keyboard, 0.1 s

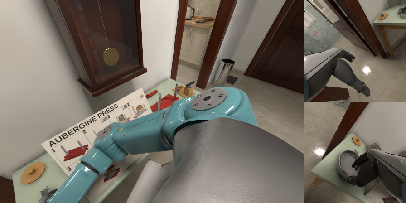R -332 561 23, 0 100 0, -65 0 76, 33, tips 15 21 124, 21 70 126, 4 69 125. L -634 463 -340, 0 100 0, 61 0 -80, 96, tips 15 12 123, 21 -106 124, 4 -106 125. Base. Head -63 42. Camera 615, 0 67 74, 100 0 0

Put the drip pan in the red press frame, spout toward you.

R> a8 w9 e4 z34 thumb 0 -6 0 index 0 6 0 middle 0 6 0
